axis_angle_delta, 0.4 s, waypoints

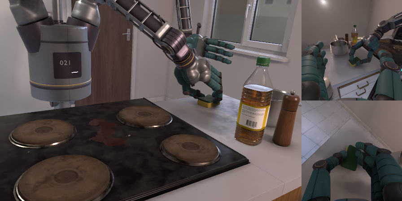R 763 472 36, -11 72 -69, 77 50 39, 31, tips 0 -33 232, 37 26 235, 0 26 235, -37 31 235. L 623 568 201, 93 -36 -7, -36 -93 3, 202, tips 0 120 232, 37 -117 234, 0 -117 234, -37 -117 234. Camera 1601 -364 371, -80 51 -31, 52 85 6

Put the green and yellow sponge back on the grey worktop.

right position: 0.1 0.2 0.0; rotation: -0.06 0.66 -0.75 4.0; gripper: 8.4; thumb: 0.0 -3.1 -0.1; index: 0.0 3.1 0.0; middle: 0.0 3.0 0.0; ring: 0.0 3.0 -0.1
left position: 0.0 0.1 0.0
